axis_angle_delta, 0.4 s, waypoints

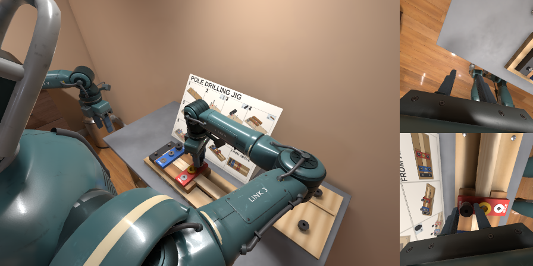R 428 -89 90, 0 -1 -100, -100 -4 0, 35. L 364 305 142, -1 0 -100, 1 -100 0, 47. Base. Camera 35 -318 618, 65 37 -66, 48 -88 -2

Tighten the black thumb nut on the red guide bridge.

right position: 0.0 0.0 0.0; rotation: 0.01 0.02 1.00 50.7
left position: 0.0 0.0 0.1; rotation: 0.99 -0.10 0.14 0.2
base: 0.0 0.0 0.0
